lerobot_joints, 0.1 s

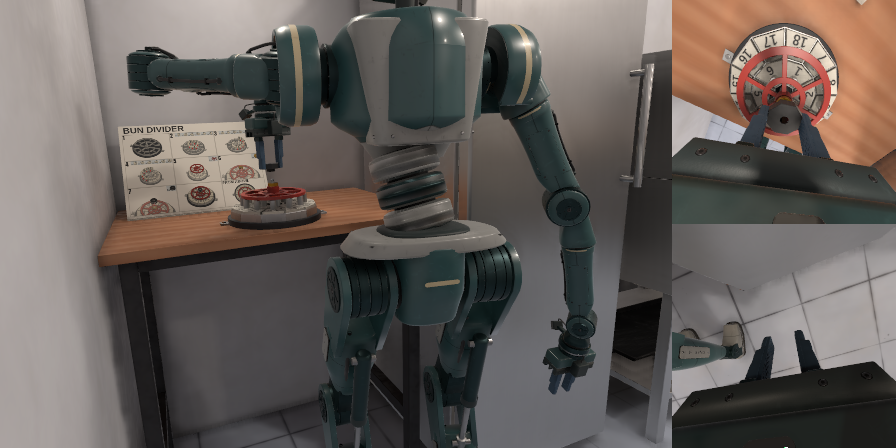R joints -8 28 -58 21 17 16 -138, 77 -428 442, 24 2 -97, 7 -100 0, 30. L joints 102 62 -99 121 -85 88 86, 384 251 1029, 0 -1 -100, 47 -88 0, 41. Torso joints 441. Base. Camera -830 315 1131, 96 -18 -22, -20 -98 -4
{"right_j1.pos": -8.0, "right_j2.pos": 28.3, "right_j3.pos": -58.3, "right_j4.pos": 20.7, "right_j5.pos": 16.9, "right_j6.pos": 16.0, "right_j7.pos": -137.9, "right_grip.pos": 28, "left_j1.pos": 101.6, "left_j2.pos": 62.4, "left_j3.pos": -99.3, "left_j4.pos": 120.7, "left_j5.pos": -84.5, "left_j6.pos": 88.0, "left_j7.pos": 85.7, "left_grip.pos": 38, "t1.pos": 440.9, "forward.pos": 0.0, "left.pos": 0.0, "turn_left.pos": 0.0}

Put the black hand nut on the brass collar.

{"right_j1.pos": -8.0, "right_j2.pos": 28.3, "right_j3.pos": -58.3, "right_j4.pos": 20.6, "right_j5.pos": 16.9, "right_j6.pos": 16.1, "right_j7.pos": -137.8, "right_grip.pos": 28, "left_j1.pos": 100.5, "left_j2.pos": 62.6, "left_j3.pos": -99.7, "left_j4.pos": 120.6, "left_j5.pos": -85.3, "left_j6.pos": 87.1, "left_j7.pos": 85.6, "left_grip.pos": 29, "t1.pos": 441.0, "forward.pos": -0.1, "left.pos": -0.1, "turn_left.pos": 0.0}
